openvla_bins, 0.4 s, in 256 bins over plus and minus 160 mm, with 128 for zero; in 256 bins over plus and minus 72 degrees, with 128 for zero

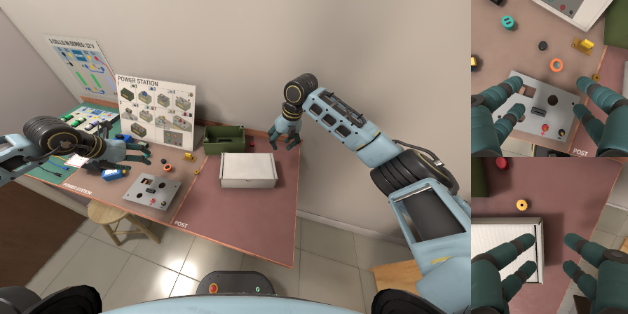R 175 -51 602, 0 59 80, 100 1 0, 32, tips 18 -24 131, 19 24 131, -19 24 131, -19 -24 131. L -337 10 537, 18 25 95, 96 -23 -12, 59, tips 19 38 131, 19 -37 131, -19 -38 131, -19 38 131. Base. Camera 1368, 0 -65 -76

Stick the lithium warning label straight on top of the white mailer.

128 128 128 128 128 128 73 128 128 128 128 128 128 128 128 128 128 128 128 41 127 129 133 125 79 133 128 128 128 128 128 128 128 128 128 128 128 128 128 128 128
